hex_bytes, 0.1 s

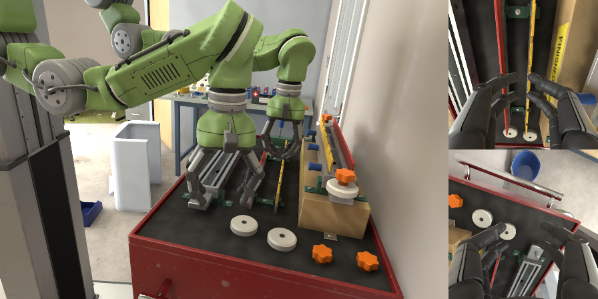R 10 251 426, 0 100 0, -100 0 -9, 56, tips 18 -36 147, 18 36 147, -18 36 147, -18 -36 147. L 160 270 687, -1 100 1, 97 1 -25, 14, tips 18 15 146, 18 -15 146, -18 -15 146, -18 15 146. Base. Camera 1315, 2 37 93, 100 -5 0

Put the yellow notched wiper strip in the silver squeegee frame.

8008008008008008008EA800800800800800800800800800800800800800800800800800800E30800800800800800800800800800800800800800800800
